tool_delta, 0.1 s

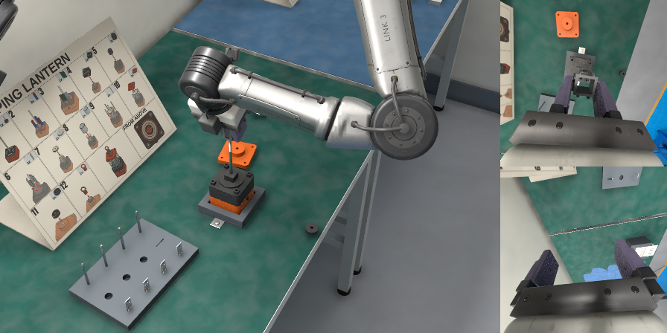R -446 687 725, 0 100 0, 88 0 -47, 94. L -48 822 945, 17 93 33, 89 0 -46, 36. Base. Camera 1046, -1 70 71, 100 1 0

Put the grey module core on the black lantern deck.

R501501500500500500500 L494497507500500500495 B500500500
